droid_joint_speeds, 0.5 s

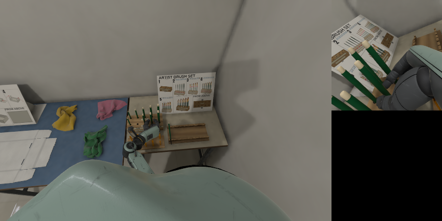R joints -77 -1 88 -69 -70 164, 401 430 873, 62 67 -41, 71 -70 -6, 8, tips 19 37 149, 21 75 150, 8 52 85, -13 49 77. Torso joints 707. Base. Head 40 54. Camera 86 46 1677, 45 37 -81, 64 -77 0

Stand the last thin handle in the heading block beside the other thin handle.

[-0.08, -0.14, 0.34, 0.05, -0.15, -0.16, 0.94, 0.002, 0.003, 0.000, 0.000, 0.000, 0.000, 0.000, 0.000, 0.006, 0.000, 0.000, 0.003, 0.000, 0.000, 0.000, 0.000, 0.00, 0.00]
